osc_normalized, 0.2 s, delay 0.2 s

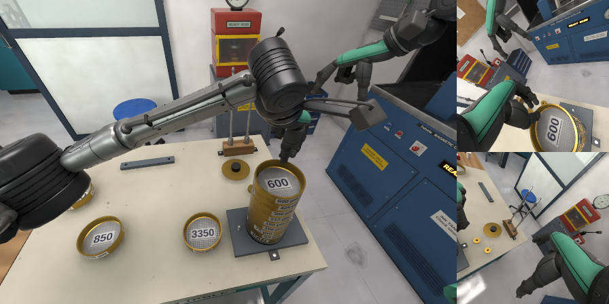R 514 -367 1108, -1 0 -100, 87 49 -1, 96, tips 15 -12 123, 24 105 124, 6 106 125, -10 40 66, -21 39 60. L 397 -199 1047, -1 -2 -100, -71 71 -1, 12, tips 15 -34 124, 24 -60 125, 6 -60 125, -10 -42 57, -22 -41 52. Base. Camera 132 -17 1321, 72 -15 -67, -18 -98 2

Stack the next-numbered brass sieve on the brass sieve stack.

[0.000, 0.000, 0.000, 0.000, 0.000, 0.000, -1.00, 0.000, 0.000, 0.000, 0.000, 0.000, 0.000, 0.000, 0.000, 0.000, 0.000, 0.000, 0.000, 0.000, 0.000, 0.000, 0.030, 0.298, -0.019, -0.002, -0.005, 0.000, 0.59, 0.000, 0.000, 0.000, 0.000, 0.000, 0.000, 0.000, 0.000, 0.000, 0.000, 0.015, 0.019, -0.005, -0.006, -0.001, 0.000, 0.000, 0.000]
